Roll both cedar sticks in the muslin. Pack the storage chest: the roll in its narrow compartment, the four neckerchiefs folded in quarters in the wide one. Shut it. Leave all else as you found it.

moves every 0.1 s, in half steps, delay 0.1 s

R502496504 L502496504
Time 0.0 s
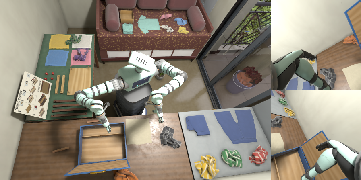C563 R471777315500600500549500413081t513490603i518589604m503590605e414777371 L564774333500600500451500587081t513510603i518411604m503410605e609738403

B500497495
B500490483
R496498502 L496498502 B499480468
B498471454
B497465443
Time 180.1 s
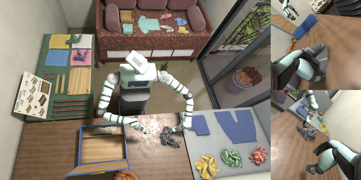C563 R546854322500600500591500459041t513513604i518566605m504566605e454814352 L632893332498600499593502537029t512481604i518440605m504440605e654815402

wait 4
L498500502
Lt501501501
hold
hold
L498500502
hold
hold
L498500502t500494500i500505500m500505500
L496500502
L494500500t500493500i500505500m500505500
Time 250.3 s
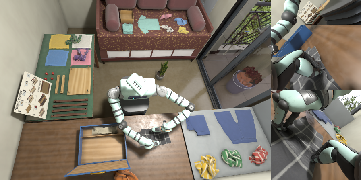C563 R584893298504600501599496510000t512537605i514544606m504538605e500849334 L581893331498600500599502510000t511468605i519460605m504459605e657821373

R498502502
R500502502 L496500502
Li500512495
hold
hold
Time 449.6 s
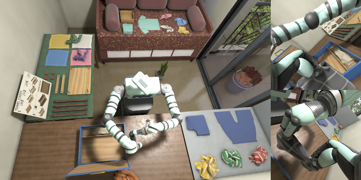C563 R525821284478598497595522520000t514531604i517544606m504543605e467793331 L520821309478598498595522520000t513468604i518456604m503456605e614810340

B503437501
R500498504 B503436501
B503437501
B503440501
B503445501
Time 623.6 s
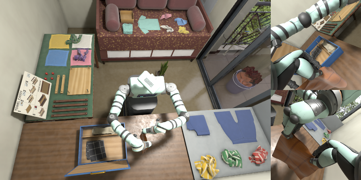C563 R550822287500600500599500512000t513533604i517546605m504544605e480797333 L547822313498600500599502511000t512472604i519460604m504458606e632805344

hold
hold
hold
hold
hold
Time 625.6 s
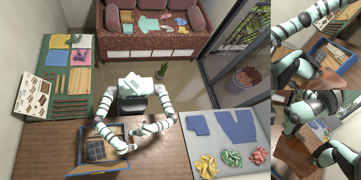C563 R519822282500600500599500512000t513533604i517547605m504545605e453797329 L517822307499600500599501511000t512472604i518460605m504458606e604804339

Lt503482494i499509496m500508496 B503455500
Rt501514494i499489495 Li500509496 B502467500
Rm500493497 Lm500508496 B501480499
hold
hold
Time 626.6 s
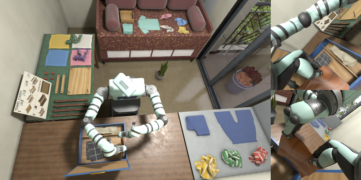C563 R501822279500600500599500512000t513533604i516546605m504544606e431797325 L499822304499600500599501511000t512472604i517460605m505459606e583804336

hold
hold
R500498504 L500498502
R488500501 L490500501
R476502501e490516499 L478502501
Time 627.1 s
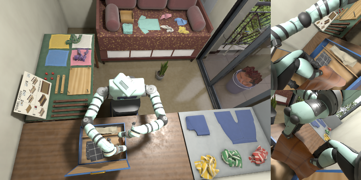C563 R501822279500600500599500512000t513533604i516546605m504544606e431797325 L499822304498600500599502511000t512472604i517460605m505459606e583804336

R464506500e484522499 L464506500
R456508500e476518505 L454508497
R450508497e474514507 L448508497
R450510499 L450508497
R452510499 L452510497
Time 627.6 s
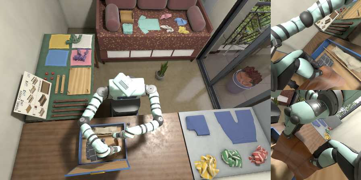C563 R490824278500600500599500512000t513533604i516546605m504544606e424801327 L487824303499600500599501511000t512472604i517460605m505459606e574805334

R452508497 L452508497
R452508497 L452508497
R452510499 L452510499
R452512499 L454512499
R456514500 L456516498
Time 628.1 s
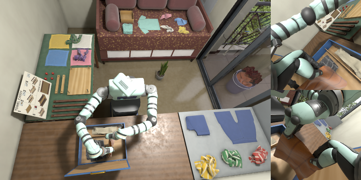C563 R475828277500600500599500512000t513533604i516546605m504544606e416803330 L473828302499600500599501511000t512472604i517460605m505459606e560805334

R458520498 L458520498
R460526498 L460524498
R462526500 L462528500
R462528500 L464530500
R470532500 L470532500
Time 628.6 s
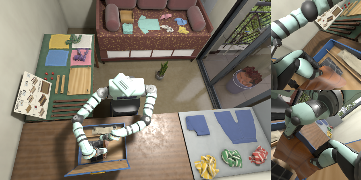C563 R463835276500600500599500512000t513533604i516546605m504544606e409807333 L461836301499600500599501511000t512472604i517460605m505459606e548808335

R480536501 L478536501
R492540502 L492540502
R502544502 L502544502
R512544503500500498500 L512546505
R520542505e504522496 L522542505500500498500
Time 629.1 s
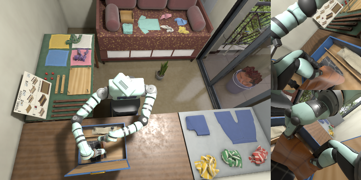C563 R460847275500600500599500512000t513533604i516546605m504544606e406813335 L457848300499600500599501511000t512472604i517460605m505459606e544815336

R526540505500500496500e506520496 L528538506500500494500
R530538506500500494500 L532538506500500494500
R532538506500500494500 L532538508500500494500
R534538506500500494500 L534536506500500494500
R536534506 L536536506500500494500
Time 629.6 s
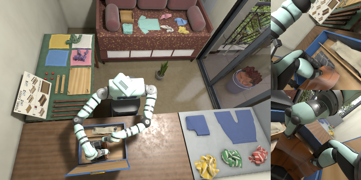C563 R467860276505600501599495512000t513533604i516546605m504544606e407820334 L465860301504600500599496511000t512472604i517460605m505459606e551822335

R536532506500500496500 L538534506e528516496
R538532506498500494500 L538534506502500496500
R536534508498500494500 L538534506502500494500
R536534508500500494500 L536532506500500494500
R538534506500500494500 L536532506500500494500
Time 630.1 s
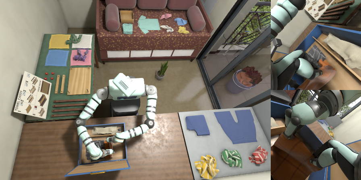C563 R478871277510599501599490512000t513533604i516546605m504544606e411829332 L476871302509600501599491512000t512472604i517460605m505459606e561828334

R538532506500500494500 L538532506500500494500
R540530506500500496500 L540532506500500494500
R540530506500500496500 L540530506500500494500
R538528506500502496500 L540528506
R534524506500502496500 L534524506502500496500
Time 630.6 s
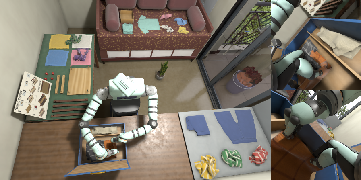C563 R489881278515599502598485512000t513533604i516546605m504544606e417836331 L486881303513599501598487512000t512472604i517460605m505459606e569832335

R526518507498500496500 L528518506
R518512505 L518512505500500496500
R512506505 L512506505
R506500502500500498500 L508502502
R504498502 L504498502
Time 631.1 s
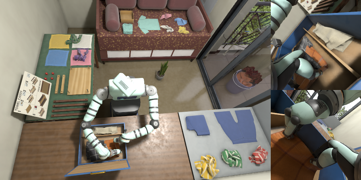C563 R493884278517599501598483512000t513533604i516546605m504544606e420839330 L491884304516599501598484512000t512472604i517460605m505459606e572834335

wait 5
R502496502
hold
hold
R508498504 L506498502
R512500505 L510500503
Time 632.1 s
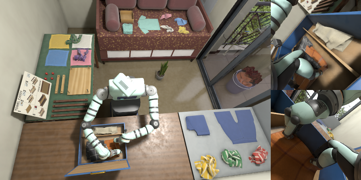C563 R494885278517598501598483512000t513533604i516546605m504544606e420839330 L491884303516599501598484512000t512472604i517460605m505459606e573834335

R514500505 L510502503
R512500505 L510502505
hold
R502498502
L502496502
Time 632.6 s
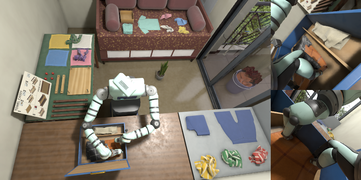C563 R496885279517598502598483512000t513533604i516546605m504544606e421840330 L493885304516599501598484512000t512472604i517460605m505459606e574835336

hold
Rt501514495i501490496m500494497
Rt501508497i501495498m500499498 Lt502488496i500504498m499502497
Rt500497500i501504500m500507500 Lt501498499i501490502m499492499
Rt499489501i500511500m500511499 Lt501505500i501485501m499488500
Rt499487501i500512500m500513500 Lt500508500i500484500m500488499
Ri500508500m500508500 Li500490499m500490500
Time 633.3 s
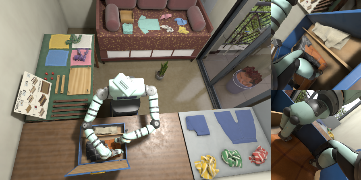C563 R496885279517598501598483512013t513527604i518553605m504552605e421840330 L493885304516599502598484512011t513473604i518450606m504450606e574835336

Rt500496500 Lt500503500i500496499m500495499
Lm500498500
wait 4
R502494502 L502496502
R506484502 L504486502
R510472505e506482492 L506472502
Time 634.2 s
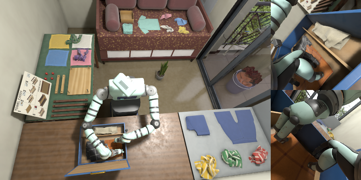C563 R496885279517598502598483512025t513521604i518558605m504558605e422840330 L493885304516599502598484512023t513478604i518443605m504443605e574835336

R512458505 L506458502
R510446505 L508446504
R502442502 L508442504
R494440502 L506440502
R492440502 L506442502
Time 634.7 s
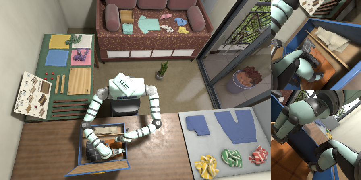C563 R498874279517599501598483512025t513521604i518558605m504558605e421833328 L494874304516599501598484512023t513478604i518443605m504443605e577828335

R488446501 L508444504
R476456501500498504500 L512448505498494506500
R462470500500496506500 L514456505497486512500
R452478499500496508500 L514460505497482514500
R448482499500496508500 L516462505495482514500
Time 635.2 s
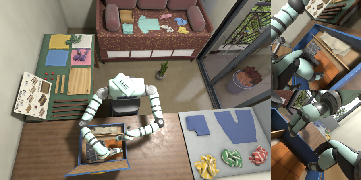C563 R491862278515599501598485513025t513521604i518558605m504558605e417826329 L496860304511599501598489517023t513478604i518443605m504443605e581820335

R448482499500496508500 L516464505495482514500
R448482499500496508500e486478505 L516464505495482514500
R448482499500496508500 L516464505495482516500
R446482499497496510500 L516464507495482516500
R446482499497498510500 L516464507495482514500
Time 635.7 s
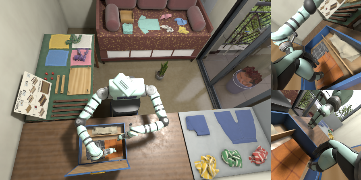C563 R476858277508600501598492517025t513521604i518558605m504558605e411821331 L500851305498600497594503534023t513478604i518443605m504443605e591818337

R448482499500498508500 L516466507497482514500
R458484500500496506500 L514470505497484512500
R468486500500496506500 L510474505497488510500
R478490501 L508482504498492506500
R486492501500500504500 L506488502498494504500
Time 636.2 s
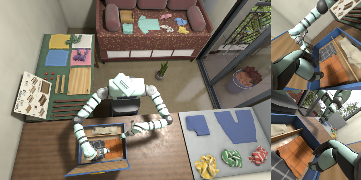C563 R463854277501600500598499520025t513521604i518558605m504558605e407817334 L503842306487599492586516548023t513478604i518443605m504443605e599816340

R492494502
R498496502
hold
hold
R492504502500498500500t500498500i500502500m500502500
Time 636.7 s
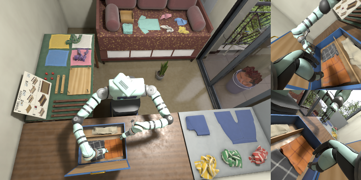C563 R461854276500600500598500520025t513521604i518558605m504558605e407817334 L503841306485598491585517550023t513478604i518443605m504443605e600816341

R482514499
R470522496500498500500
R460528496500496500500
R456530496500496500500
R458530494500496500500
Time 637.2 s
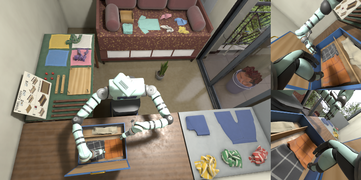C563 R453860275500600500597500522028t512519604i518560605m504560605e406819335 L503841306485598491585517550023t513478604i518443605m504443605e600816341

R458532494500496502500
R458532494498496502500
R458532496498496500500
R460532496500496500500e514526493
R468538498500498502500e516534493
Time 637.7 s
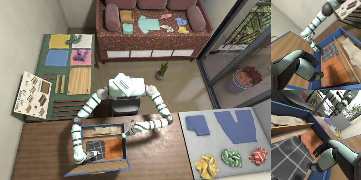C563 R441870273501600500596499526028t512519604i518560605m504560605e405824335 L503841306485598491585517550023t513478604i518443605m504443605e600816341

R476544499e516536495
R480546501
R484548501
R492540502
R500532504
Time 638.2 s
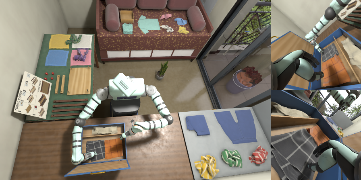C563 R434884272500600500596500527028t512519604i518560605m504560605e409833335 L503841306485598491585517550023t513478604i518443605m504443605e600816341

R502520504
R502512504
hold
R502498502
hold
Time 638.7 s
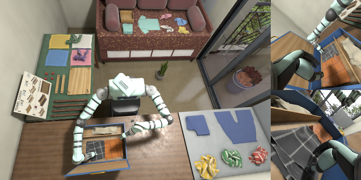C563 R434888272500600500596500527028t512519604i518560605m504560605e409835335 L503841306485598491585517550023t513478604i518443605m504443605e600816341

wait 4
R504494506
hold
R502496504
hold
hold
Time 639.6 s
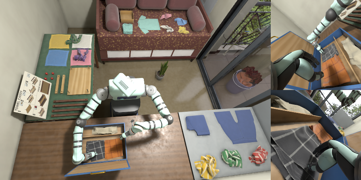C563 R434888272500600500596500527028t512519604i518560605m504560605e409835335 L503841306485598491585517550023t513478604i518443605m504443605e600816341

R502502502
R502510504
R502512504
R502510504
R502504504
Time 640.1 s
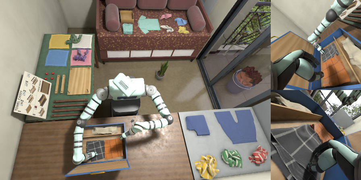C563 R434891272500600500596500527028t512519604i518560605m504560605e410836335 L503841306485598491585517550023t513478604i518443605m504443605e600816341

hold
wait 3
Rm499501500
R502500502
hold
R502500504m500501501
